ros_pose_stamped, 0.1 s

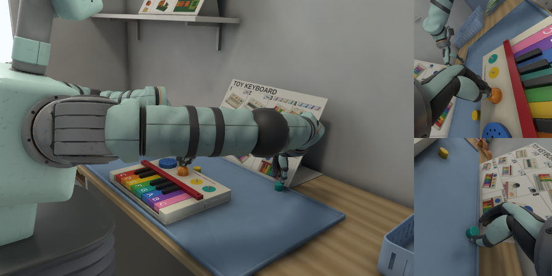R 683 -178 48, 0 0 -100, 49 87 0, 34, tips 13 16 104, 18 62 105, 3 63 105. L 469 10 77, 1 0 -100, -50 87 -1, 0, tips 13 -33 105, 18 -39 104, 3 -43 105. Base. Camera -96 -758 474, 61 72 -32, 77 -64 4
right_pose: {position: {x: 0.6832, y: -0.1778, z: 0.0481}, orientation: {x: 0.254, y: 0.967, z: 0.000, w: 0.000}}
right_gripper: {position: 0.0338}
right_thumb: {thumb_x: 0.0125, thumb_y: 0.0161, thumb_z: 0.1045}
right_index: {index_x: 0.0177, index_y: 0.0622, index_z: 0.1054}
right_middle: {middle_x: 0.0033, middle_y: 0.0628, middle_z: 0.1051}
left_pose: {position: {x: 0.4692, y: 0.0101, z: 0.0775}, orientation: {x: -0.260, y: 0.966, z: -0.002, w: 0.006}}
left_gripper: {position: 0.0000}
left_thumb: {thumb_x: 0.0126, thumb_y: -0.0325, thumb_z: 0.1047}
left_index: {index_x: 0.0182, index_y: -0.0391, index_z: 0.1042}
left_middle: {middle_x: 0.0034, middle_y: -0.0431, middle_z: 0.1045}
base: {forward: 0.0000, left: 0.0000, turn_left: 0.000}

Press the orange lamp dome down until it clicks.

right_pose: {position: {x: 0.6849, y: -0.1777, z: 0.0483}, orientation: {x: 0.254, y: 0.967, z: 0.000, w: 0.000}}
right_gripper: {position: 0.0334}
right_thumb: {thumb_x: 0.0128, thumb_y: 0.0158, thumb_z: 0.1040}
right_index: {index_x: 0.0177, index_y: 0.0619, index_z: 0.1047}
right_middle: {middle_x: 0.0034, middle_y: 0.0622, middle_z: 0.1059}
left_pose: {position: {x: 0.4689, y: 0.0110, z: 0.0786}, orientation: {x: -0.260, y: 0.966, z: 0.000, w: 0.002}}
left_gripper: {position: 0.0059}
left_thumb: {thumb_x: 0.0126, thumb_y: -0.0265, thumb_z: 0.1047}
left_index: {index_x: 0.0192, index_y: -0.0520, index_z: 0.1062}
left_middle: {middle_x: 0.0034, middle_y: -0.0521, middle_z: 0.1055}
base: {forward: 0.0000, left: 0.0001, turn_left: 0.000}
